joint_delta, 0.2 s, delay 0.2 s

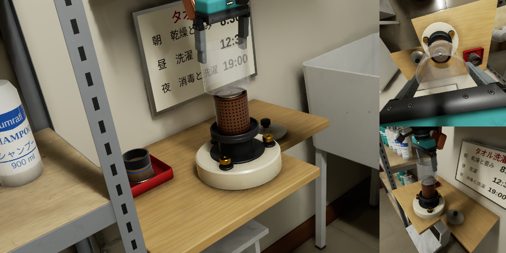R joints -7 2 85 -1 84 11, 705 68 305, 16 -1 -99, 7 100 0, 108. Camera 59 667 518, 74 -54 -40, -64 -75 -16

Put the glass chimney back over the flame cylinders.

R503498507499496497489
